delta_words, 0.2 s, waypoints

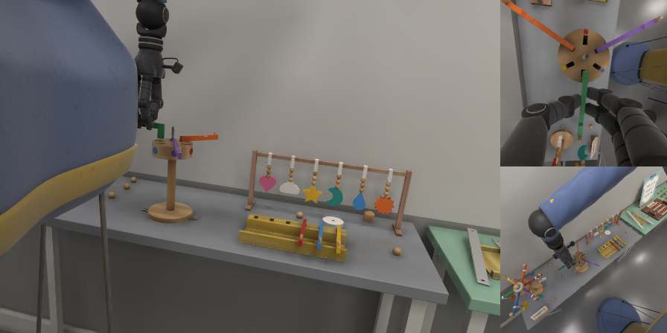R -256 156 954, -2 100 -8, -22 -8 -97, 1, tips 0 -13 176, 15 11 178, -15 10 177. Base. Camera 404, 2 26 97, 100 -9 0

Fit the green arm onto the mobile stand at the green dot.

R down 2 tipaway 0 close 1t500528484i500476488m500478489 B500500500
